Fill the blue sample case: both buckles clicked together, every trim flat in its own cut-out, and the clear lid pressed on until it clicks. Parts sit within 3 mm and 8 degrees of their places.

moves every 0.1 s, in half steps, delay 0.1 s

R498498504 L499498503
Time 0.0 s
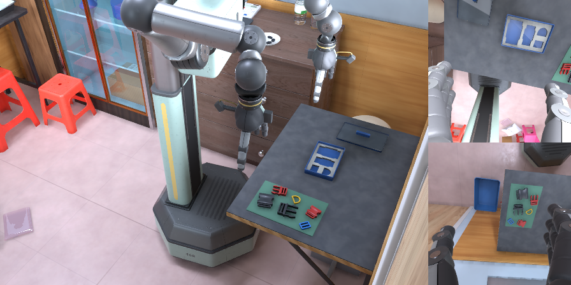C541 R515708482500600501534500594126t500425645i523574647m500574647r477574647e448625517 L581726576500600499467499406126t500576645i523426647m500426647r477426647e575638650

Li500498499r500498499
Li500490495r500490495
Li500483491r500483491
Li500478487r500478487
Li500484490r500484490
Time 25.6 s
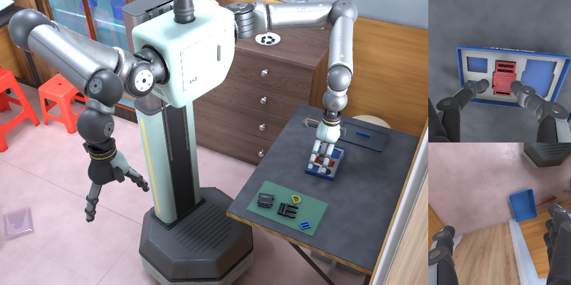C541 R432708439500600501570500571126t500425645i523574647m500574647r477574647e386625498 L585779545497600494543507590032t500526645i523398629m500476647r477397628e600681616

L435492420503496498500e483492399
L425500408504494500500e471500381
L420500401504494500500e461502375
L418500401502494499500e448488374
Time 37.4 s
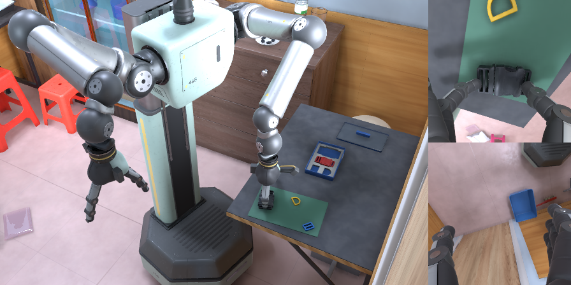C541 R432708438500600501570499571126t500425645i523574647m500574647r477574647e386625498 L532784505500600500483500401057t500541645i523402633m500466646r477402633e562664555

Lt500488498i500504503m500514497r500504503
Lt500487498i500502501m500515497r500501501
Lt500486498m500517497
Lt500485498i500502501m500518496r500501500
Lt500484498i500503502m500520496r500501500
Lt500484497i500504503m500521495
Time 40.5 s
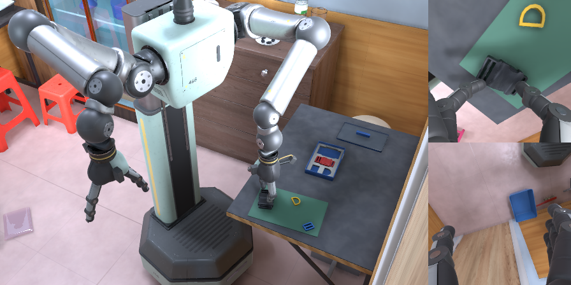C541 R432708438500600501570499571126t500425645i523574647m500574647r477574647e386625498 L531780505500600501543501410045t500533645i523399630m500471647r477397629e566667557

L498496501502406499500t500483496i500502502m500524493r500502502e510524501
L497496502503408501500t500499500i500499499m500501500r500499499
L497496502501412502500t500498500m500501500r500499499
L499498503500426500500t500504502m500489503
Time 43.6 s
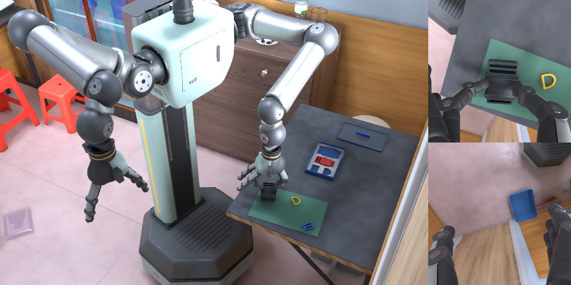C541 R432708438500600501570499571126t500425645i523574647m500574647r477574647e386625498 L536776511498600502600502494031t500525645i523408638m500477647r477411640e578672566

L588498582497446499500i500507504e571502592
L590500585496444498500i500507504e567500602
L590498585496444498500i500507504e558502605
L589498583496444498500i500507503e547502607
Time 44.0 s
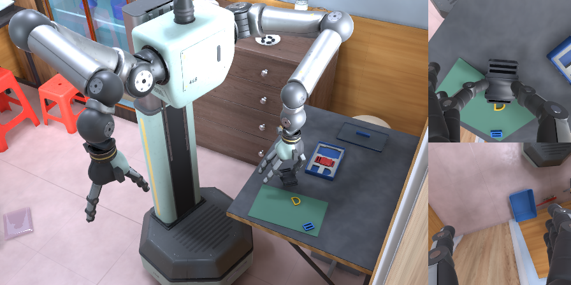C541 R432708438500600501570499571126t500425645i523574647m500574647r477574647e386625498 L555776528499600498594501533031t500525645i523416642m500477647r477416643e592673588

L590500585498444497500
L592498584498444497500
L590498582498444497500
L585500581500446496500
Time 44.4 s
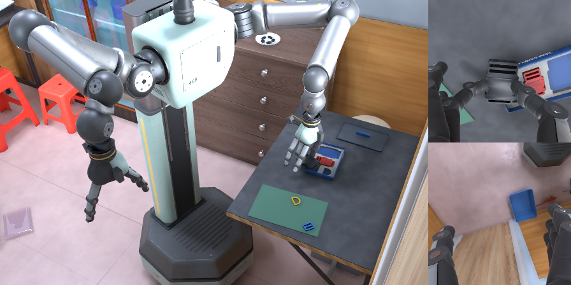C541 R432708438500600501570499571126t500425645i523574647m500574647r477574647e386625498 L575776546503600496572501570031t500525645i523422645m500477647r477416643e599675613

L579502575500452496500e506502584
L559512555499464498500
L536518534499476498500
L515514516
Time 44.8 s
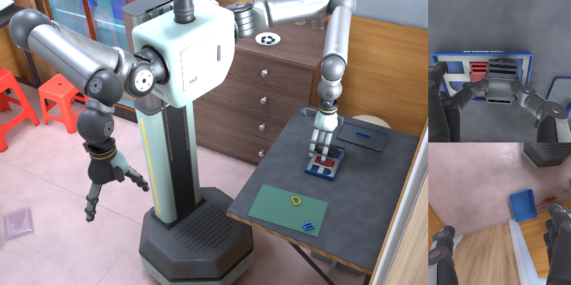C541 R432708439500600501570500571126t500425645i523574647m500574647r477574647e386625498 L590778560505600496546501589031t500525645i523422645m500477647r477416643e600677628

L505504504
hold
hold
L501508502500498500500
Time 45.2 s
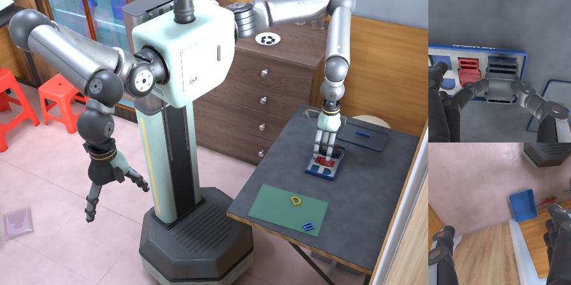C541 R432708438500600501570499571126t500425645i523574647m500574647r477574647e386625498 L591779560506600497544500590031t500525645i523422645m500477647r477416643e600677628

L500516500
L500516500
L500508500
L497502502
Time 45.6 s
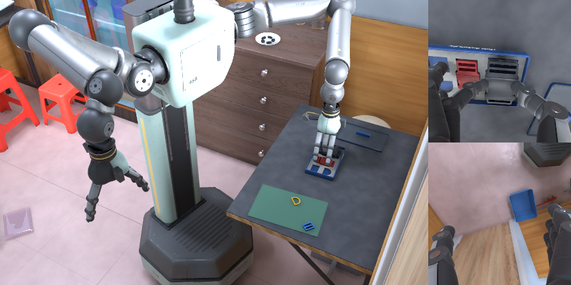C541 R432708438500600501570500571126t500425645i523574647m500574647r477574647e386625498 L592782560506600497543500590031t500525645i523422645m500477647r477416643e601679627

L495500503
L498502504501500502500
L499504503503500505500
L500504500504500510500
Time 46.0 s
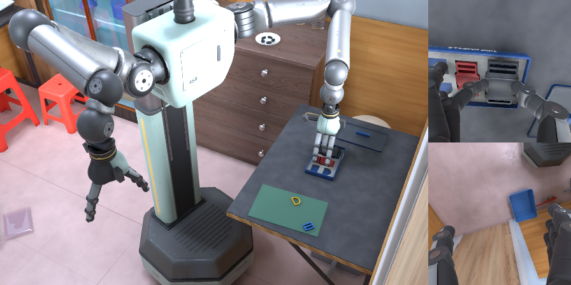C541 R432708438500600501570500571126t500425645i523574647m500574647r477574647e386625498 L591783561505600498543500590031t500525645i523422645m500477647r477416643e601679626

L502504499504500510500
hold
hold
L499498503
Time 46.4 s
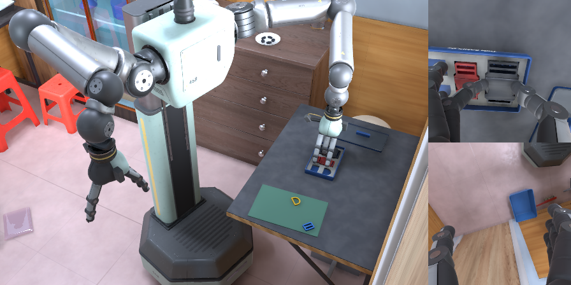C541 R432708438500600501570500571126t500425645i523574647m500574647r477574647e386625498 L591784560500600500543500590031t500525645i523422645m500477647r477416643e601679625

hold
hold
Lt500491497i500493497m500514495
Lt500498499i500484492m500504498r500489492
Lt500503500i500480488m500497500r500483487
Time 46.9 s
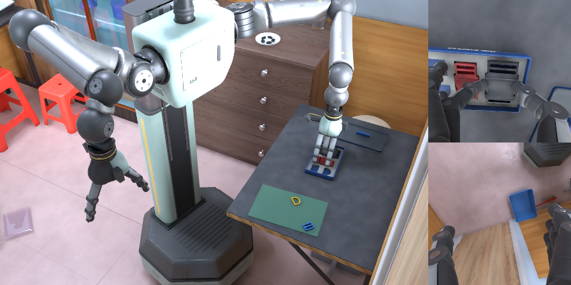C541 R432708438500600501570500571126t500425645i523574647m500574647r477574647e386625498 L591784560500600500543500590031t500525645i523420644m500477647r477416643e601679625

Li500483488m500496500
Lt500504500i500488491
Lt500502500r500493494
Lr500494495
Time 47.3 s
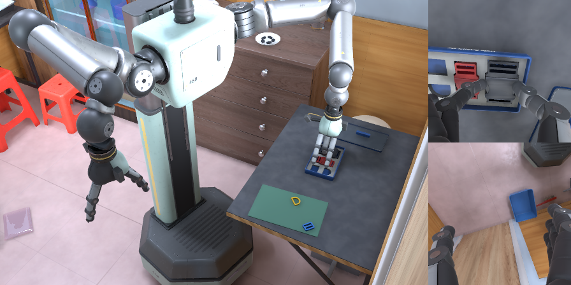C541 R432708438500600501570500571126t500425645i523574647m500574647r477574647e386625498 L591783560500600500543500590037t500528645i523399631m500474647r477404635e601679625

Lr500494495
L499492503r500494495
L498484501t500498500m500502500
L492476488500504500500t500494500m500506500
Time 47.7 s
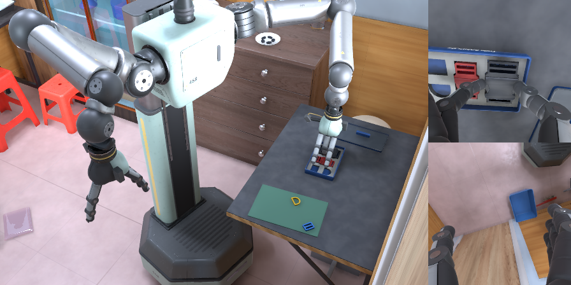C541 R432708438500600501570500571126t500425645i523574647m500574647r477574647e386625498 L592782560500600500543500590038t500529645i523397629m500473647r477399630e601679626

L483474473500512500500t500491500m500509500
L467482448500524500500t500495500m500506500
L453494426500532500500t500495500m500506500e491492408
L443502411500536500500t500499499m500502499e485490395
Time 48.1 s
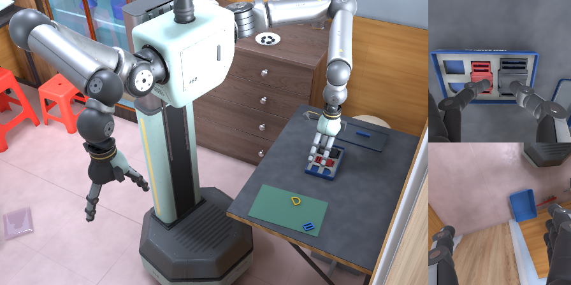C541 R432708439500600501570500571126t500425645i523574647m500574647r477574647e386625498 L586778552500600500554500584024t500522645i523398629m500480647r477397629e600676614

L440504406500540500500t500495499i500501501m500507498r500501501
L437502405500542500500t500499500i500500499m500502500r500500499
L438502407500540500500m500501500
L438502407498542501500t500496499i500501500m500506498r500501501e455500396
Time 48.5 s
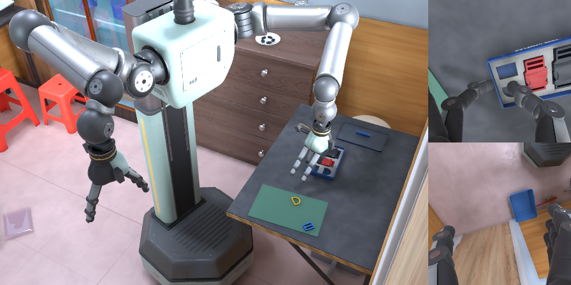C541 R432708438500600501570500571126t500425645i523574647m500574647r477574647e386625498 L573779531500600501577500564017t500519644i523399630m500485646r477399630e593676590

L441502407498540501500t500499500i500498498m500500501r500498498e450500404
L443502411497538499500t500498500m500502500e444502408
L448502419499536498500t500495499i500497498m500507498r500499499
L462500441500526500500t500499500i500496496m500498500r500496496
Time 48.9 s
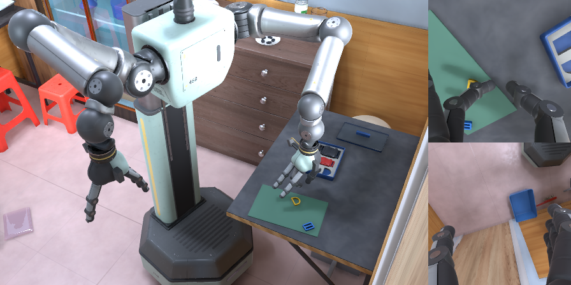C541 R432708438500600501570499571126t500425645i523574647m500574647r477574647e386625498 L560780510500600500592500539014t500518644i523401633m500486646r477400632e582676570

L476500466498516501500r500496496
L491500487r500496496
Lt500501501m500497501
hold
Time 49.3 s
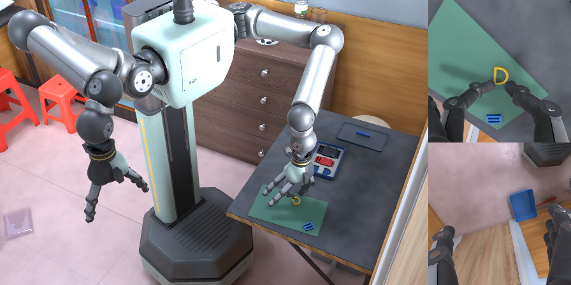C541 R432708438500600501570500571126t500425645i523574647m500574647r477574647e386625498 L556780503500600500596500529014t500517644i523398629m500485646r477401632e578677566

L499498503500500500500
hold
L499508503
L500516504
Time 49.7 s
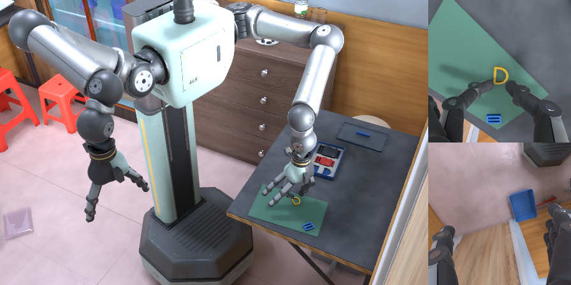C541 R432708438500600501570499571126t500425645i523574647m500574647r477574647e386625498 L556781503500600500596500529015t500517645i523398629m500484646r477401632e578677566

L500522504
L501522502t500498500m500501500r500497497
L499516503t500495500m500505500
L499506503t500495500
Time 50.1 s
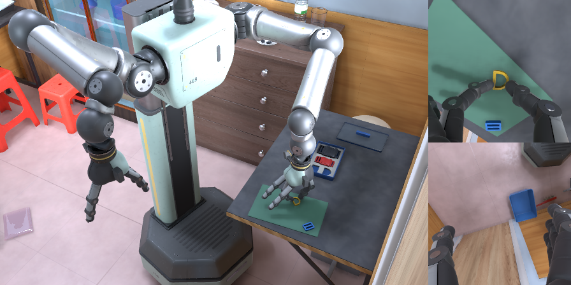C541 R432708438500600501570499571126t500425645i523574647m500574647r477574647e386625498 L556786503500600500596500529014t500517645i523398629m500485646r477401632e578680565

Lt500495500m500505500
Lt500495500m500505500
Lt500498499m500503499
Lt500494497i500502502m500510496r500498498
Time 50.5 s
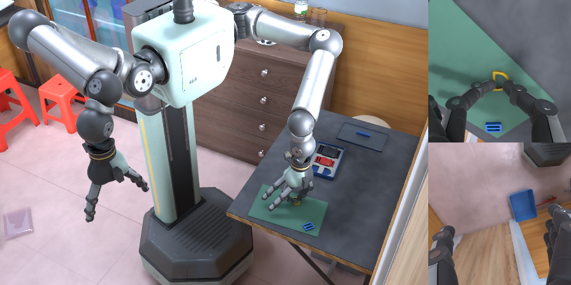C541 R432708438500600501570499571126t500425645i523574647m500574647r477574647e386625498 L556785503500600500596500529008t500513645i523398629m500488647r477402633e578680565

Lt500489495i500505504m500516492r500502501
L500502504t500488495i500506505m500518492r500505504
L500494504i500506505r500505504
L500482504i500506505r500504503
L500466504i500507505
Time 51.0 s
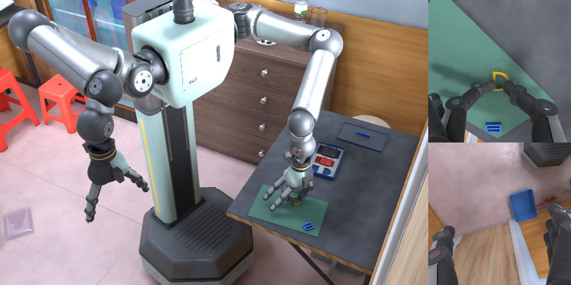C541 R432708438500600501570499571126t500425645i523574647m500574647r477574647e386625498 L556785503500600500596500529008t500513645i523404634m500488647r477408638e578679565

L505458508498502501500
L518466521498512501500i500507504r500502501
L535480540497524502500i500507504e529472541
L556492562493538504500i500507504
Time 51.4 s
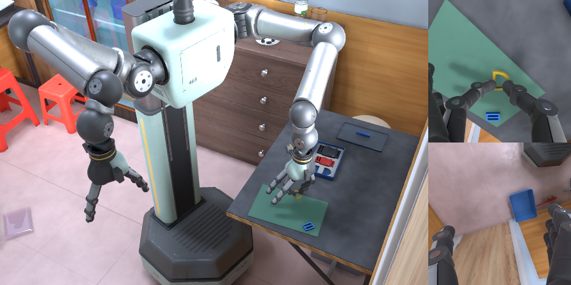C541 R432708438500600501570499571126t500425645i523574647m500574647r477574647e386625498 L559778506499600499597501523008t500513645i523411639m500488647r477411640e582674571

L572496575493546507500i500507504r500503502
L577500584494550509500i500506503r500504502
L576500582494552509500i500506503
L574500579494550509500
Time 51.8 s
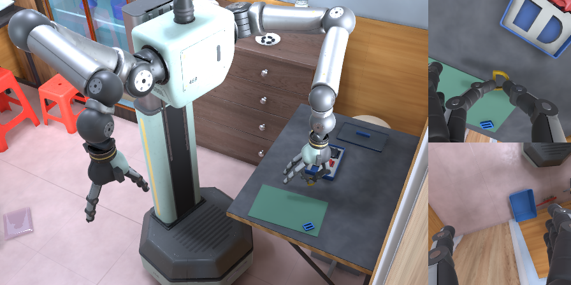C541 R432708439500600501570499571126t500425645i523574647m500574647r477574647e386625498 L574777522493600495599506488008t500513645i523419643m500488647r477414642e593671592

L567500571495544508500i500503502r500503502e522488571
L549508554497534507500r500504502
L530514533498522504500e509512525
L514512517r500501500e505518508
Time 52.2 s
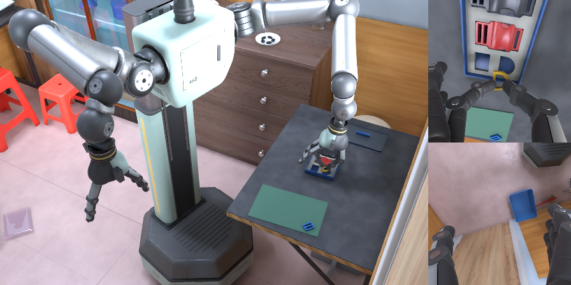C541 R432708438500600501570499571126t500425645i523574647m500574647r477574647e386625498 L586779535486599494591510460008t500513645i523422645m500488647r477418644e597670604

L504504507500502500500r500501500
Lr500502501
hold
L498500501
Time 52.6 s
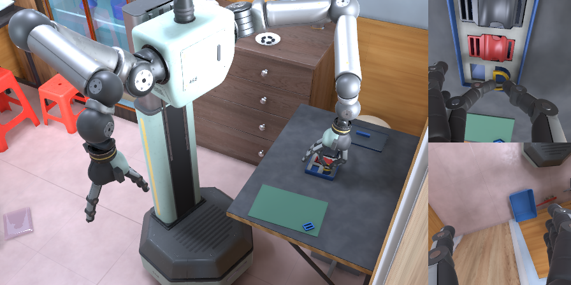C541 R432708438500600501570499571126t500425645i523574647m500574647r477574647e386625498 L588780536486599495590511457008t500513645i523422645m500488647r477420645e597671605

L499506498500502500500
L500514496
L501514497
L498512501
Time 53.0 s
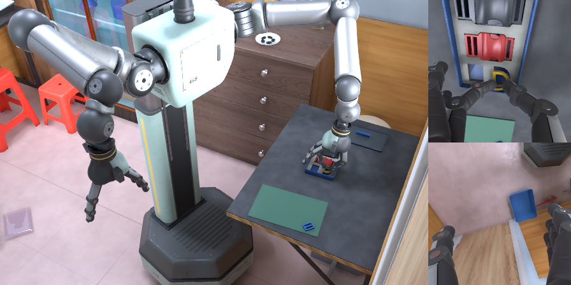C541 R432708438500600501570499571126t500425645i523574647m500574647r477574647e386625498 L588782535486599495589511457008t500513645i523422645m500488647r477421645e597673603

L498508501
L499506503
L500502504
L502500506
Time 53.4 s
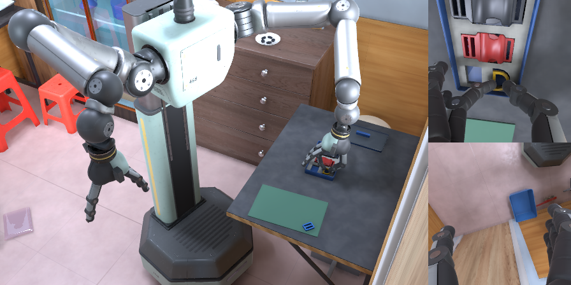C541 R432708438500600501570499571126t500425645i523574647m500574647r477574647e386625498 L587784535486599495590511457008t500513645i523422645m500488647r477421645e597674603

L502502506
hold
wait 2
Lt500490495i500498499m500516492r500498499
Lt500495497i500488493m500509496r500489494
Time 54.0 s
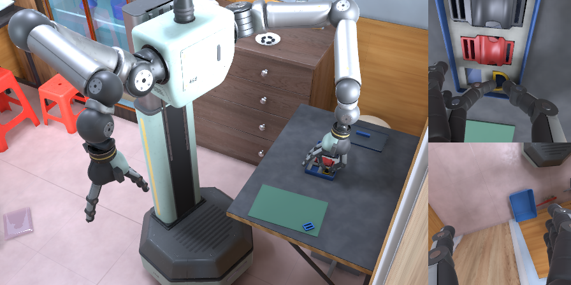C541 R432708438500600501570499571126t500425645i523574647m500574647r477574647e386625498 L588784535486599495590511457008t500513645i523422645m500488647r477421645e598674603

Lt500501499i500484491m500500499r500485491
Lt500504500i500479486m500497500r500480486
Lr500484488
Li500490492
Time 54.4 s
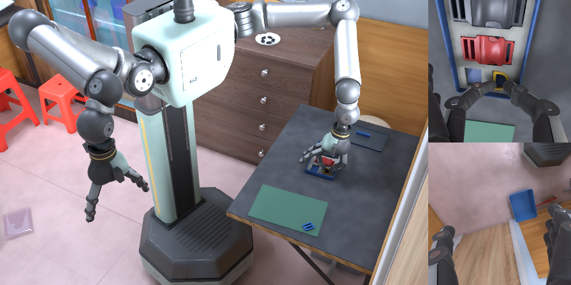C541 R432708438500600501570499571126t500425645i523574647m500574647r477574647e386625498 L588784535486599495590511457012t500515645i523403634m500486646r477403633e598674603

L498492501
L500478500
L494470487501506497500
L483472466501514497500i500499499
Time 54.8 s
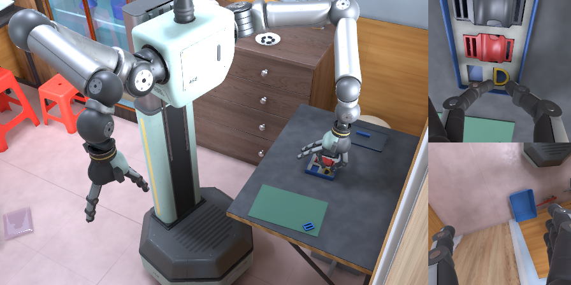C541 R432708438500600501570500571126t500425645i523574647m500574647r477574647e386625498 L587781534486599495589510455014t500517645i523398630m500485647r477398629e597672603

L469482437502524496500
L459496410501532494500
L452502395502538492500e441498378
L448502389501542490500e428500375
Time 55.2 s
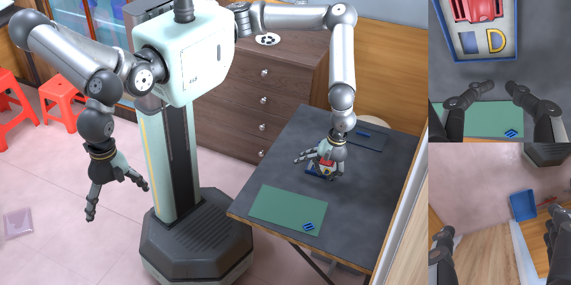C541 R432708438500600501570500571126t500425645i523574647m500574647r477574647e386625498 L579779516490599500577508436014t500517645i523397629m500485647r477398629e589671582

L451500389499542491500e418504382
L450502392497540492500
L451502394497540492500
L453502397497538492500e403542410
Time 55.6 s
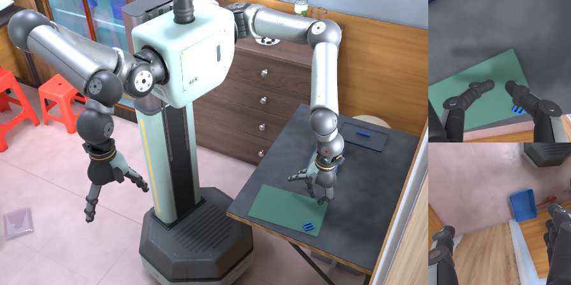C541 R432708438500600501570500571126t500425645i523574647m500574647r477574647e386625498 L569780491496600502554503416014t500517645i523397629m500485647r477398629e569673558

L460502414496532493500e419548433
L472502444497522495500e440540455
L486498471498512497500e461526473
hold
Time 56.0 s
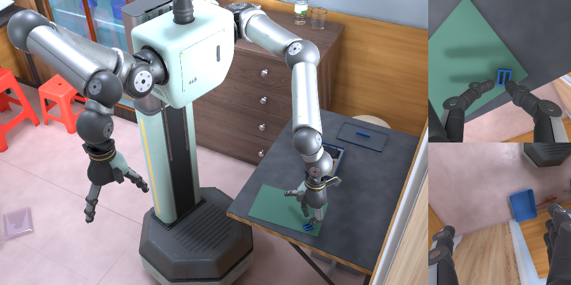C541 R432708438500600501570499571126t500425645i523574647m500574647r477574647e386625498 L562780477500600501538501407014t500517645i523397629m500485647r477398629e556681548

L501498502
hold
hold
L499508503
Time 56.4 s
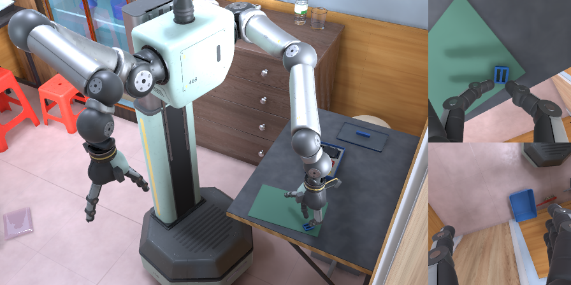C541 R432708438500600501570500571126t500425645i523574647m500574647r477574647e386625498 L562780477500600500538500407014t500517645i523397629m500485647r477398629e555681548

L502518503
L502524503
L502520503t500498500m500502500
L500514504t500495500m500505500
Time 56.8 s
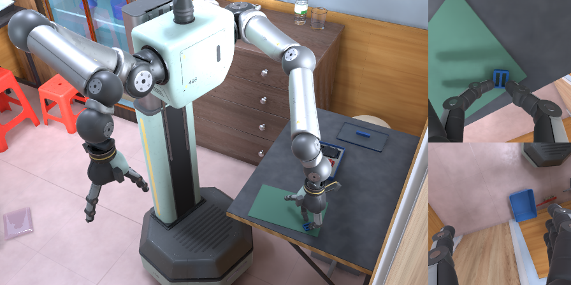C541 R432708438500600501570499571126t500425645i523574647m500574647r477574647e386625498 L563785477500600500538500407014t500517645i523397629m500485647r477398629e554684547

L500506504
Lt500495500m500505500
Lt500495500m500506500
Lt500495500m500506499
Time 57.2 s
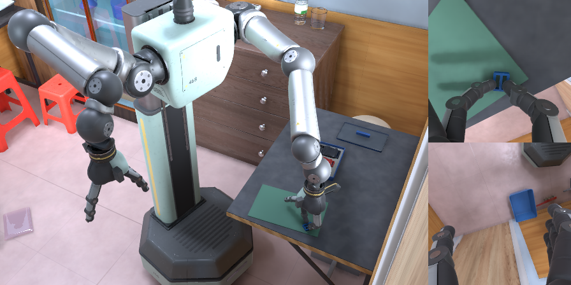C541 R432708438500600501570499571126t500425645i523574647m500574647r477574647e386625498 L563785477500600500538500407007t500512645i523397629m500488648r477398629e554685547

Lt500500499m500507499
Lt500499499m500505499
L499502503t500494497i500502502m500509496r500501501
L499492503t500489496i500505505m500515493r500506505e497508499
L500480504t500486494i500506505m500520490e504500500
L503464508i500506505r500506505
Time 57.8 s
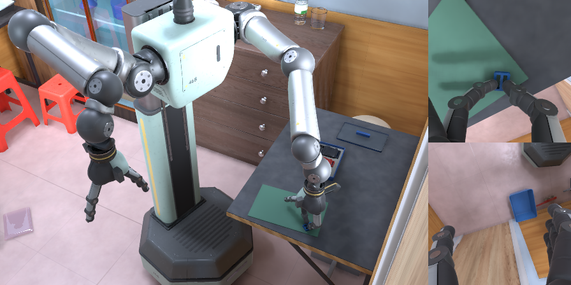C541 R432709438500600501570499571126t500425645i523574647m500574647r477574647e386625498 L562785477500600500538500407006t500513645i523400631m500489647r477400631e555685547

L504454517498496501500i500506505r500506505
L507468545499486503500i500506505r500507505
L517484572499478503500i500507505r500507505
L525494598498468504500r500507504e597478581
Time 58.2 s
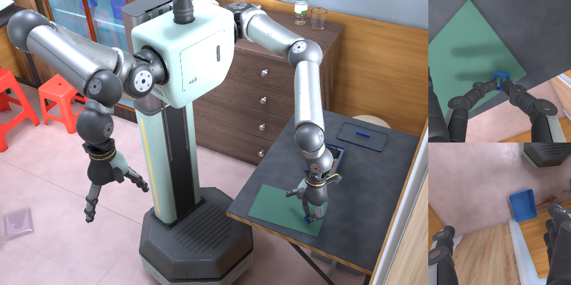C541 R432708438500600501570499571126t500425645i523574647m500574647r477574647e386625498 L564778483499600500544500410006t500513645i523406637m500489647r477408637e567678555

L526498616496462505500r500507504
L526498623496460505500i500504502r500507504
L525498624496460505500i500504503r500507504
L524498623497460507500i500505503r500506503
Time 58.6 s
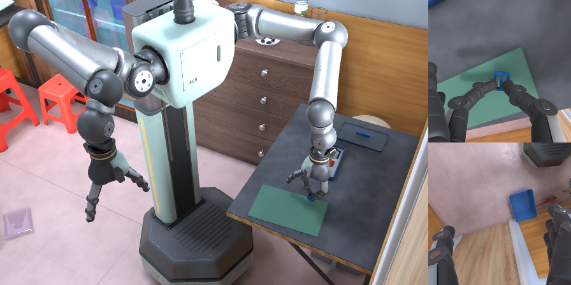C541 R432708438500600501570499571126t500425645i523574647m500574647r477574647e386625498 L570777507497600496568499426006t500513645i523412641m500489647r477415642e589676580

L524500620499462506500
L525500617498464504500i500500499r500503501e544502617
L523504606497466502500i500500499r500503501
L515512576497474502500i500501500
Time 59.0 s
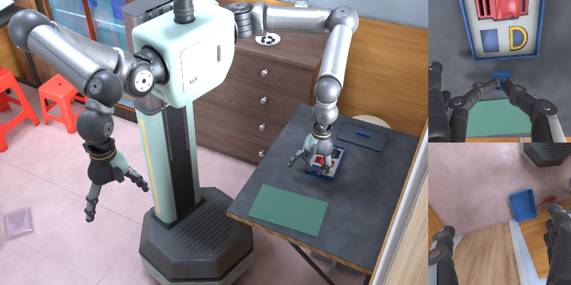C541 R432708438500600501570499571126t500425645i523574647m500574647r477574647e386625498 L575777532496600492586499448006t500513645i523416643m500489647r477421644e599678606

L507520545499486503500i500505502e511526547
L504516521501494502500i500506503
hold
hold
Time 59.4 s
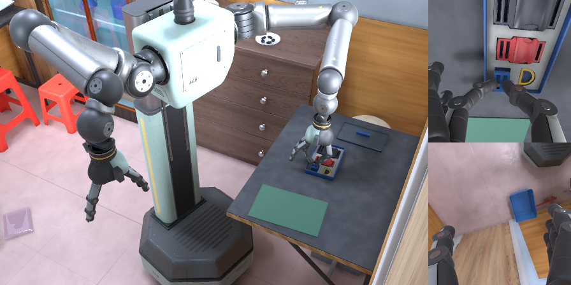C541 R432708438500600501570500571126t500425645i523574647m500574647r477574647e386626498 L577780541495599490590500457006t500513645i523420644m500489647r477422645e600681612

hold
L498508501
L499518498
L499518498
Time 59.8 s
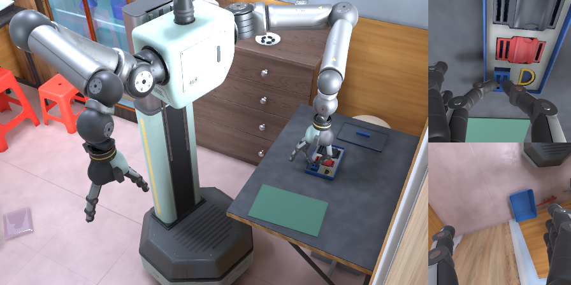C541 R432708438500600501570500571126t500425645i523574647m500574647r477574647e386626498 L577782541495599491590500457006t500513645i523422645m500489647r477422645e600682611

L500510500
L502504503
L502500506
L502502506
